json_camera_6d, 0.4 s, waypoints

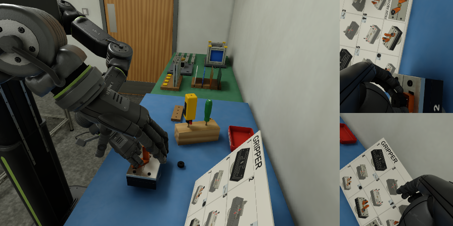R -64 62 325, -3 86 51, 99 -3 10, 81, tips 13 -10 103, 18 89 104, 3 90 105, -11 90 102, -24 88 86. L -116 153 636, 28 60 75, -73 -37 57, 21, tips 12 -26 104, 20 -58 105, 5 -60 105, -8 -34 51, -18 -33 46. Base. Camera 570, 3 -86 -51
{"right": {"position": [-0.064, 0.062, 0.325], "rotation": [-0.098, -0.514, 0.852, 0.995, -0.026, 0.099], "gripper": 0.081, "thumb": [0.013, -0.010, 0.103], "index": [0.018, 0.089, 0.104], "middle": [0.003, 0.090, 0.105], "ring": [-0.011, 0.090, 0.102], "little": [-0.024, 0.088, 0.086]}, "left": {"position": [-0.116, 0.153, 0.636], "rotation": [-0.626, 0.704, -0.335, -0.728, -0.374, 0.575], "gripper": 0.021, "thumb": [0.012, -0.026, 0.104], "index": [0.020, -0.058, 0.105], "middle": [0.005, -0.060, 0.105], "ring": [-0.008, -0.034, 0.051], "little": [-0.018, -0.033, 0.046]}, "base": [0.000, 0.000, 0.000]}

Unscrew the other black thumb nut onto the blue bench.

{"right": {"position": [-0.064, 0.061, 0.327], "rotation": [-0.098, -0.514, 0.852, 0.995, -0.026, 0.099], "gripper": 0.081, "thumb": [0.013, -0.010, 0.103], "index": [0.018, 0.089, 0.104], "middle": [0.003, 0.090, 0.105], "ring": [-0.011, 0.090, 0.102], "little": [-0.024, 0.088, 0.086]}, "left": {"position": [-0.114, 0.149, 0.639], "rotation": [-0.900, 0.332, 0.283, 0.079, -0.515, 0.854], "gripper": 0.026, "thumb": [0.013, -0.023, 0.105], "index": [0.020, -0.061, 0.105], "middle": [0.006, -0.063, 0.105], "ring": [-0.008, -0.034, 0.052], "little": [-0.017, -0.033, 0.048]}, "base": [0.000, 0.000, 0.000]}
